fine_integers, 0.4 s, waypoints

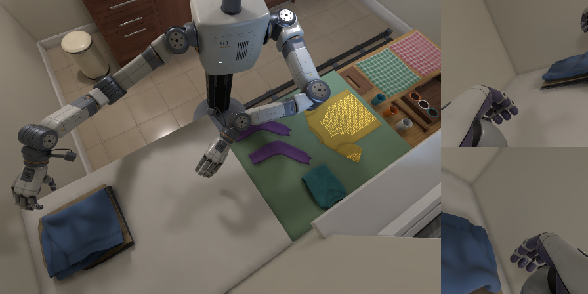R 565 -773 176, 23 -26 -94, 86 -39 32, 53, tips 15 13 125, 21 81 126, 4 81 125, -13 82 122, -28 84 110. L 554 -224 136, 19 -51 -84, -72 51 -47, 57, tips 14 -11 124, 21 -83 125, 4 -83 125, -13 -83 121, -28 -86 109. Base. Camera 796 -230 914, -36 11 -93, 22 97 3
56466,-77263,17622,23642,14831,844,5344,1465,1283,12458,2102,8135,12559,368,8119,12541,-1257,8189,12164,-2779,8384,10959,55417,-22438,13620,12535,-26911,8724,5675,1438,-1098,12422,2109,-8260,12492,367,-8287,12496,-1255,-8338,12116,-2775,-8573,10927,0,0,0

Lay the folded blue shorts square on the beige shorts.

55175,-74071,20038,24271,14932,286,5373,1475,1262,12458,2099,8151,12560,371,8130,12542,-1254,8204,12166,-2771,8382,10961,55423,-22444,13607,12533,-26910,8727,5706,1451,-1073,12421,2106,-8279,12493,370,-8305,12499,-1252,-8357,12118,-2767,-8570,10929,2,-1,-5
